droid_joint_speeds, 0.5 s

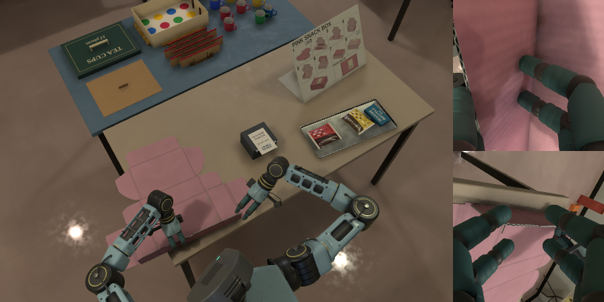R joints 42 81 -44 119 123 -76 -85, 366 -210 882, -13 66 -74, -38 66 65, 29, tips 19 -23 131, 19 22 131, -19 22 131, -19 -22 131. L joints 70 21 -78 85 92 -104 -115, 406 52 790, -39 1 -92, 92 0 -39, 0, tips 19 -1 128, 19 -16 129, -19 -17 129, -19 -4 125. Torso joints 581. Base. Camera -121 79 2224, 47 -22 -85, -46 -89 -2

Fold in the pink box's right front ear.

[-0.35, 0.06, -0.27, -0.05, 0.29, 0.68, -0.05, 0.73, 0.000, 0.000, 0.000, 0.000, 0.000, 0.000, 0.000, 0.000, 0.000, 0.000, 0.000, 0.000, 0.00, 0.00, 0.00, -0.01, 0.00, 0.00, 0.00, 1.00, 0.000, 0.000, 0.000, 0.000, 0.000, 0.000, 0.000, 0.000, 0.000, 0.000, 0.000, 0.000, 0.000, 0.000, 0.000, 0.000]
